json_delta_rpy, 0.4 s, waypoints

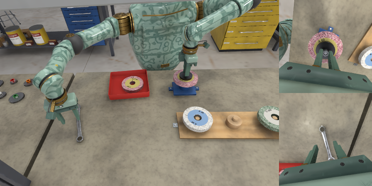R 542 -554 111, -1 0 -100, 7 -100 0, 50. L 407 19 121, 1 0 -100, 99 -14 1, 18. Base. Camera 1037 -334 678, -70 12 -71, 22 97 -6

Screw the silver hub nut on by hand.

{"right": {"position": {"x": 0.0, "y": 0.6, "z": 0.3}}, "left": {"position": {"x": 1.0, "y": 1.7, "z": 0.4}, "rotation": {"roll": 0.8, "pitch": 0.5, "yaw": -53.0}, "grip": 0.00}, "base": {"forward": -0.1, "left": 0.1, "turn_left": 0.0}}
